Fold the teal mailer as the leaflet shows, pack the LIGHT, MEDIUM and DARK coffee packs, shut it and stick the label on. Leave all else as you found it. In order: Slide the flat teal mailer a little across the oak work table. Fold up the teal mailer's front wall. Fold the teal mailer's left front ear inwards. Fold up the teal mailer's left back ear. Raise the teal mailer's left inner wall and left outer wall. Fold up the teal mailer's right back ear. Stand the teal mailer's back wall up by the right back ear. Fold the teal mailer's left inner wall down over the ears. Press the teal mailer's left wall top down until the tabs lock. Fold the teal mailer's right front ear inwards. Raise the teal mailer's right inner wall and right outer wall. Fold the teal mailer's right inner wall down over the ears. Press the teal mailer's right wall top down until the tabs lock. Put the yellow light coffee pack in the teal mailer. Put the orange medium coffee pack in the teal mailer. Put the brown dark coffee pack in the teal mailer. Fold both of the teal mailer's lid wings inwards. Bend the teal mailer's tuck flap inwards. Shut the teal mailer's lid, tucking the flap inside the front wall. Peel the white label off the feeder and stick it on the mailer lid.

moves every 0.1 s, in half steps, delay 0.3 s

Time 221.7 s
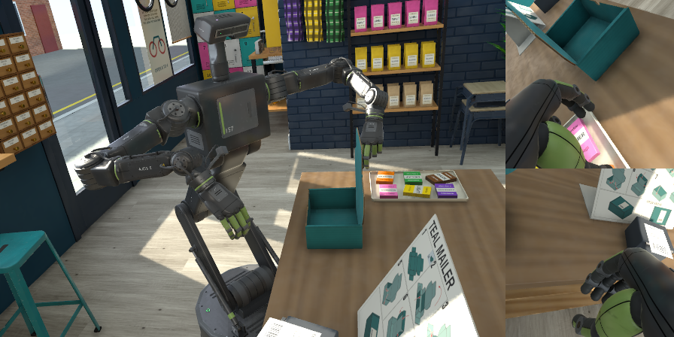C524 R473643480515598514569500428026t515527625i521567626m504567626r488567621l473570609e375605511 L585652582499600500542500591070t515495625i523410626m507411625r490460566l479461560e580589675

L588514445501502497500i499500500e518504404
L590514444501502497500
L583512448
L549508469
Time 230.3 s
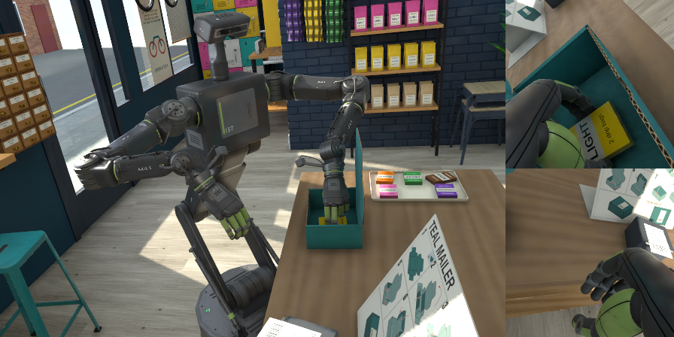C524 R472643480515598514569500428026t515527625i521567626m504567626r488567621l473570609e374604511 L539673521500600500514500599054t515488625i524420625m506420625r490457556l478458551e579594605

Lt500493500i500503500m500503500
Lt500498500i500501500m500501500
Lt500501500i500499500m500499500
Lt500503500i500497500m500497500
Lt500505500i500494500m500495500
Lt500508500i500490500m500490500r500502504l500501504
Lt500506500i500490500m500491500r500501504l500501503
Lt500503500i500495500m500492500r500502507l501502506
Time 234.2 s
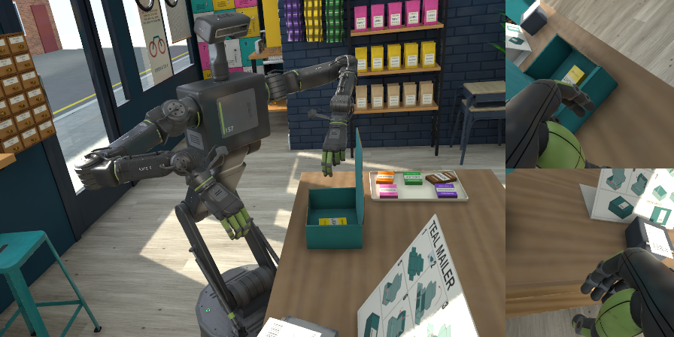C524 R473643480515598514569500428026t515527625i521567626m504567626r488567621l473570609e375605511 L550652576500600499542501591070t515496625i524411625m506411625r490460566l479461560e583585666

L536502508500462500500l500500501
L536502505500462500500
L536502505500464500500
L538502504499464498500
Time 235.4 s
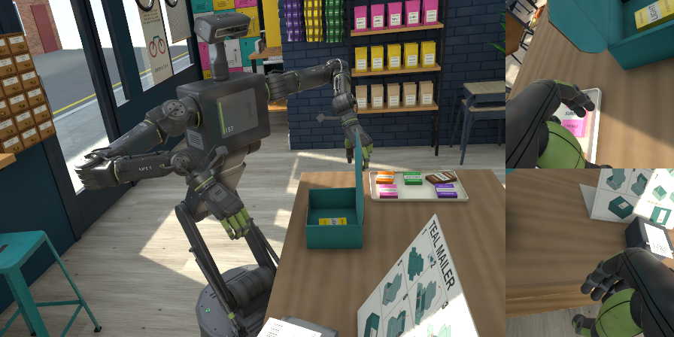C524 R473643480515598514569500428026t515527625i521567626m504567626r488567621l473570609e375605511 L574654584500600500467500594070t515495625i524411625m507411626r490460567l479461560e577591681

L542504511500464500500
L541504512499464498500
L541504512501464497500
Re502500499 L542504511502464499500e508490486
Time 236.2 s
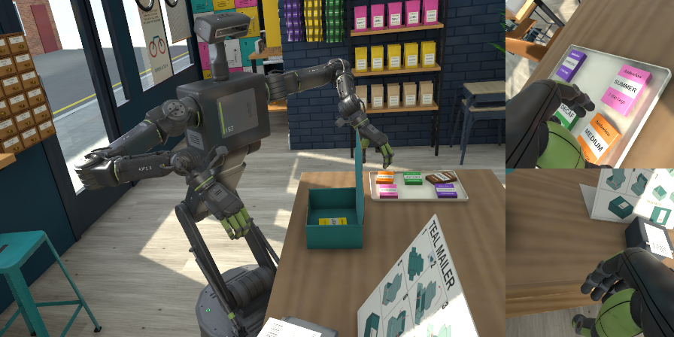C524 R473643480515598514569500428026t515527625i521567626m504567626r488567621l473570609e375605511 L592657588500600500423500563070t515495625i524411625m507411626r490460567l479461560e578590679

L540504511502466499500
L523500507501478497500
L507498503
hold
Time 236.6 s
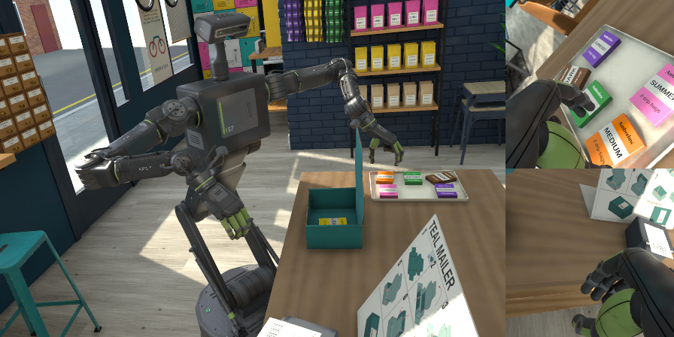C524 R473643480515598514569500428026t515527625i521567626m504567626r488567621l473570609e375605511 L601658591499600500408500540070t515495625i524411625m507411626r490460567l479461560e579589676

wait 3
L497500502
hold
hold
L498498501
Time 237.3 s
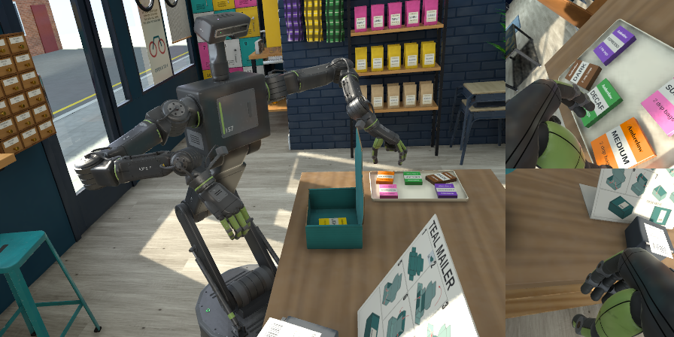C524 R473643480515598514569500428026t515527625i521567626m504567626r488567621l473570609e375605511 L604658591500600500406500534070t515495625i524411625m507411626r490460567l479461560e580589674

hold
L498502501
L498530504500502500500
L497558507
L497558507500502500500
L498542504
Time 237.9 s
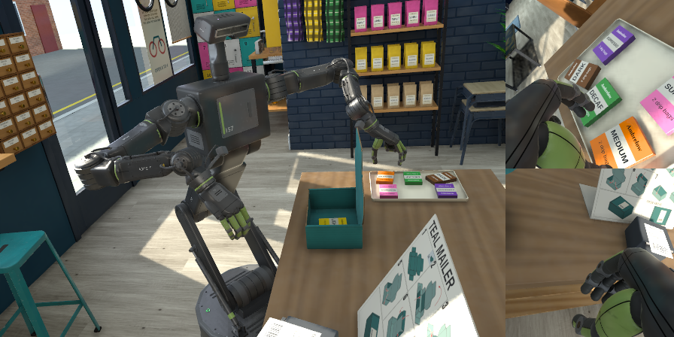C524 R473643480515598514569500428026t515527625i521567626m504567626r488567621l473570609e375605511 L603660591501600500406501534070t515495625i524411625m507411626r490460567l479461560e581590674

L499532503
L498526501
L498514501
hold
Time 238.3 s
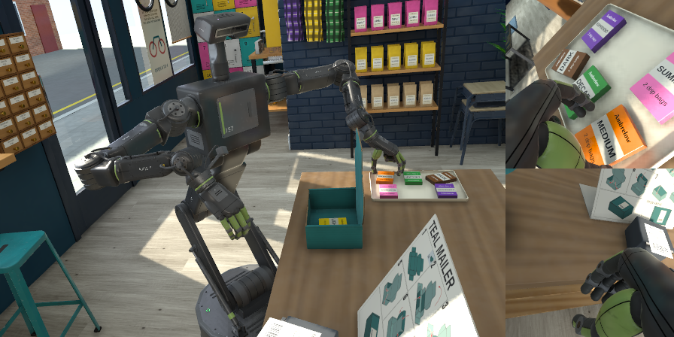C524 R473643480515598514569500428026t515527625i521567626m504567626r488567621l473570609e375605511 L603670592500600500407500536070t515495625i524411625m507411626r490460567l479461560e582591672

hold
hold
Lt500497500i500505500m500505500
hold
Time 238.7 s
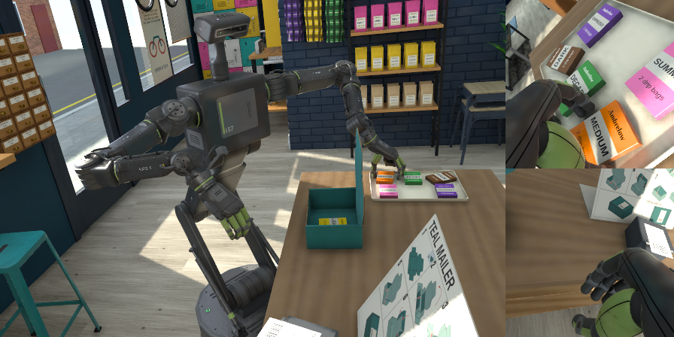C524 R472643480515598514569500428026t515527625i521567626m504567626r488567621l473570609e375605511 L603674592500600500406500535070t515495625i524411625m507411625r490460567l479461560e582592670

Li500505500
Lt500496500i500505500m500505500
Li500505500m500505500
Lt500496500i500505500m500505500
Lt500496500i500505500m500505500
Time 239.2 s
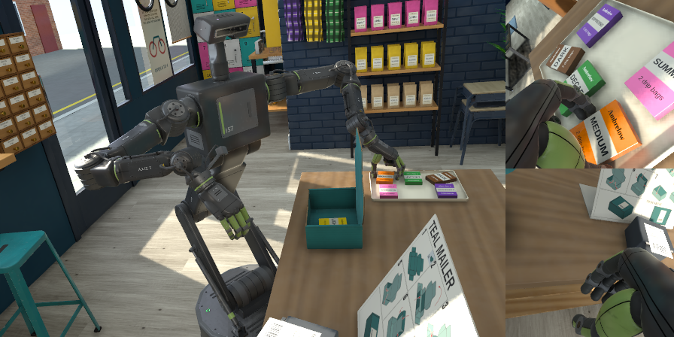C524 R472643480515598514569500428026t515527625i521567626m504567626r488567621l473570609e375605511 L603674592500600500407500536064t515494625i524416625m507415625r490460567l479461560e582592670

Lt500496500i500505500m500505500
Lt500495500i500505500m500505500
Lt501500500i500502500m500502500
Lt501495500r500500499l500500499
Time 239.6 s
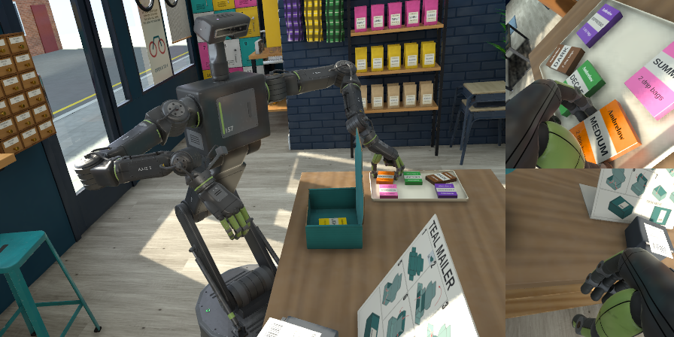C524 R472643480515598514569500428026t515527625i521567626m504567626r488567621l473570609e375605511 L603674592500600500407500536057t514493624i524421625m507420625r490460567l479461560e582592670

Lt501491500i500503500m500503499r500500497l500500497
L498498504t501490500l501500497
L497494502t501489500i499505500m500505499r500500497
L497488502i499506499r500500497l501499498
L497482502t500491499r500500497l501500498
L497472502
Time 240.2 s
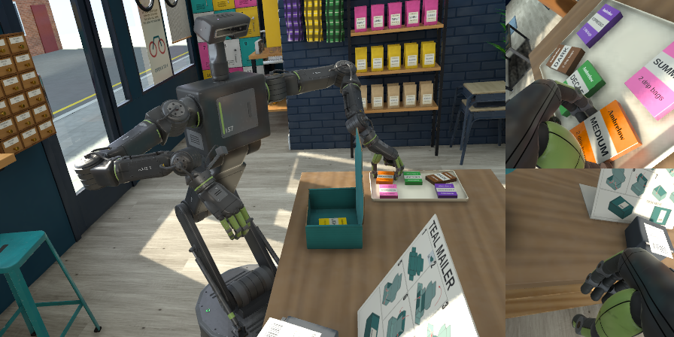C524 R472643480515598514569500428026t515527625i521567626m504567626r488567621l473570609e375605511 L603674592500600500407500536055t515491625i524422626m507422625r490460564l479460558e582592670

L497456502r500500497l500500498
L498444501
L499442503
L498456501r500499497l500499498
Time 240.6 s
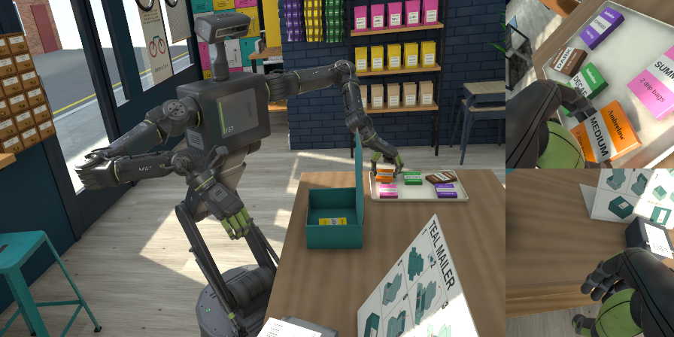C524 R473643480515598514569500428026t515527625i521567626m504567626r488567621l473570609e375605511 L602670592500600500407500535054t515491624i524423625m507423625r490460561l479460555e581591672

L498478501
hold
Lr499499499l500499498
hold
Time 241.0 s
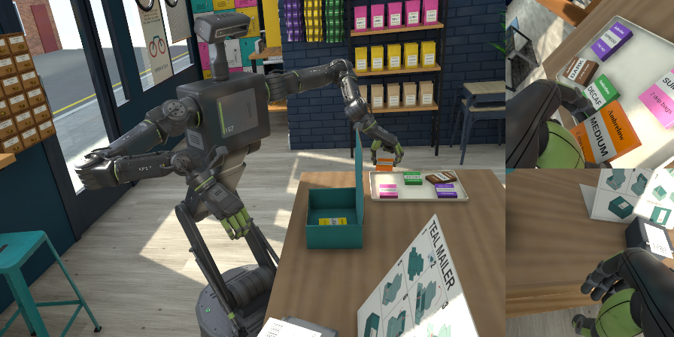C524 R473643480515598514569500428026t515527625i521567626m504567626r488567621l473570609e375605511 L602660592501600500407500536054t515491624i524423625m507423625r490460559l479460553e580590675

L489496497500508500500
L472494494500524500500t500490500r500498499
L460494489498534501500
L455494488498536501500
L455494488500536500500
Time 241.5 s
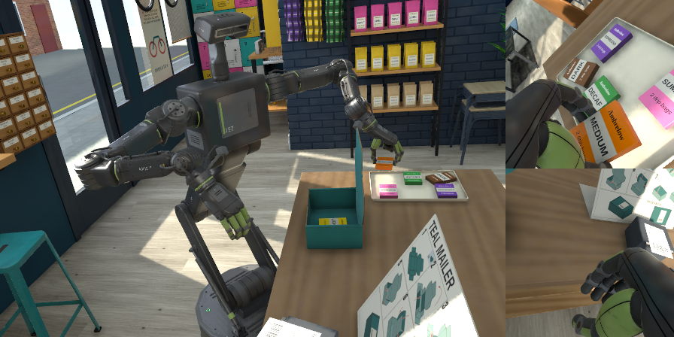C524 R473643480515598514569500428026t515527625i521567626m504567626r488567621l473570609e375605511 L602659592500600500407500538054t515491624i524423625m507423625r490459557l478458551e580590676

L455494488500538500500
L455494488501538502500
L455492488501538502500
L455492488500536500500
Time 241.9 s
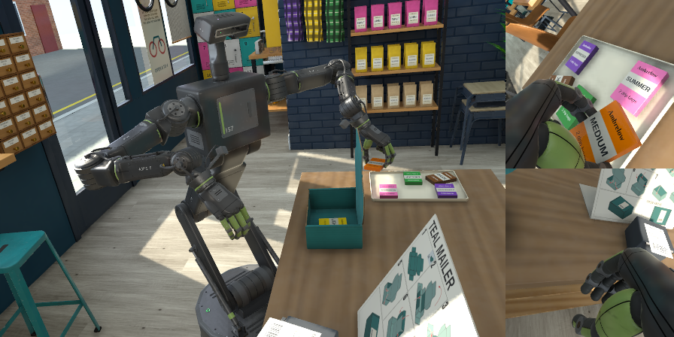C524 R473643480515598514569500428026t515527625i521567626m504567626r488567621l473570609e375605511 L593658589500600500420500560054t514491624i524423625m507423625r490457556l478458551e578591679

L456494490498536501500
L456494490498538501500
L458494489500538500500
L459492491500536500500
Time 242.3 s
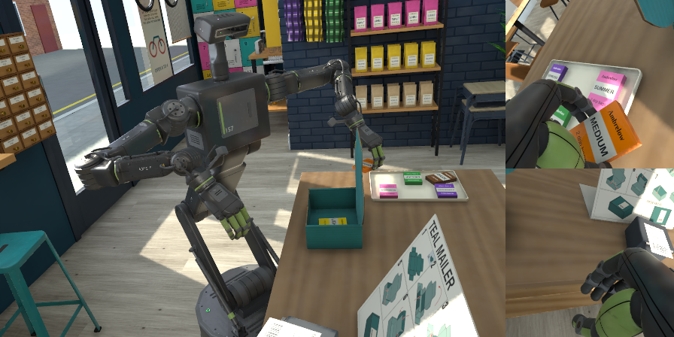C524 R473643480515598514569500428026t515527625i521567626m504567626r488567621l473570609e375605511 L583657586500600500440500580054t514491624i524423625m507423625r490457556l478458551e577591680

L460492492500536500500
L459492495500536500500
L459492495501538502500
L462492496499538503500
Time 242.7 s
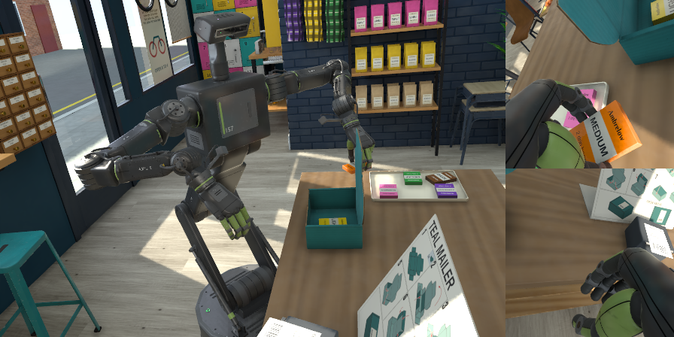C524 R473643480515598514569500428026t515527625i521567626m504567626r488567621l473570609e375605511 L574656584500600500465500593054t514491624i524423625m507423625r490457556l478458551e577591681

L464492495498536501500
L462492496500536500500
Re502500499 L460492497500538500500e508488483
L462490496500538500500
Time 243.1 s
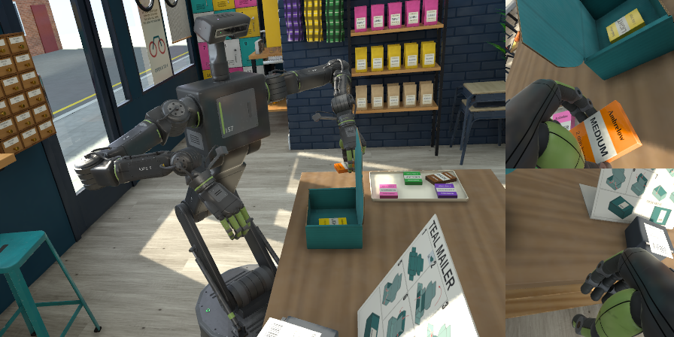C524 R472643480515598514569500428026t515527625i521567626m504567626r488567621l473570609e375605511 L566654582500600500492500600054t514491624i524423625m507423625r490457556l478458551e577591680

L464490495500536500500
L462492488501536502500
L464492480500538500500
L465492467500526500500
